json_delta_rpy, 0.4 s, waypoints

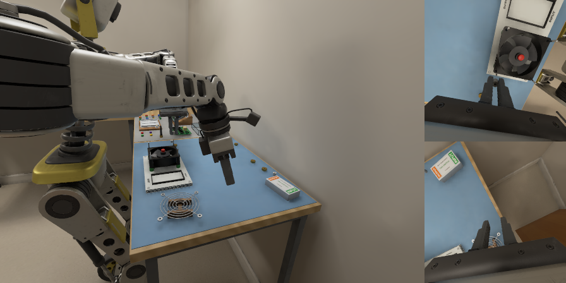R 373 -352 153, 28 -7 -96, -24 -97 0, 25. L 303 83 132, 0 0 -100, -100 -2 0, 11. Base. Camera 190 -723 399, 32 88 -36, 94 -33 5

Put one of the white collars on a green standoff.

{"right": {"position": {"x": 0.1, "y": 0.0, "z": 0.4}}, "left": {"position": {"x": 0.4, "y": -2.3, "z": -10.9}, "rotation": {"roll": -0.1, "pitch": 0.0, "yaw": 0.0}, "grip": 0.00}}
